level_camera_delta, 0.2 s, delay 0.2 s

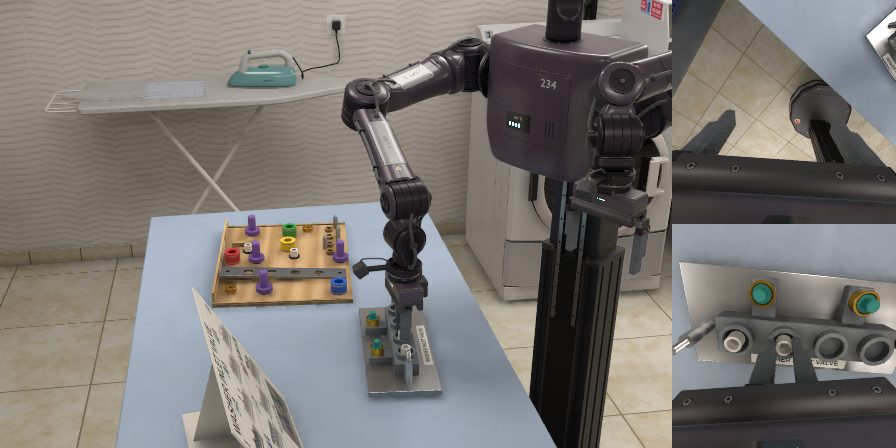R 118 933 1522, 0 100 0, -21 0 98, 18. L 432 665 1315, 0 100 0, -67 0 74, 110. Base. Camera 1861, -1 42 91, 100 2 0

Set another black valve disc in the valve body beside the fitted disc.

R500501500500500500515 L500500500 B500500500
